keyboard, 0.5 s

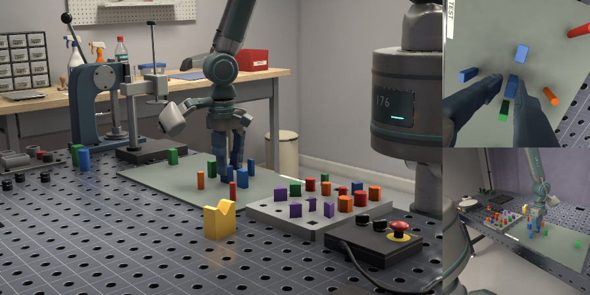R -8 382 1344, 0 100 0, -79 0 -62, 27. Base. Camera 425, -1 24 97, 100 4 0

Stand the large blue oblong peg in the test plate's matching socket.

> x27
